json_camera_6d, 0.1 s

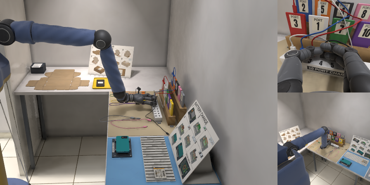R 130 47 2173, 97 4 24, 21 37 -91, 0, tips 0 -12 159, 15 -1 158, -15 13 160. Base. Camera 1012, 3 -91 -42
{"arm": {"position": [0.130, 0.047, 2.173], "rotation": [0.125, -0.929, -0.349, 0.210, 0.369, -0.906], "gripper": 0.000, "thumb": [0.000, -0.012, 0.159], "index": [0.015, -0.001, 0.158], "middle": [-0.015, 0.013, 0.160]}, "base": [0.000, 0.000, 0.000]}

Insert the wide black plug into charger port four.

{"arm": {"position": [0.130, 0.048, 2.174], "rotation": [0.122, -0.929, -0.348, 0.209, 0.367, -0.906], "gripper": 0.000, "thumb": [0.000, -0.006, 0.154], "index": [0.015, -0.002, 0.157], "middle": [-0.015, 0.007, 0.157]}, "base": [0.000, 0.000, 0.000]}
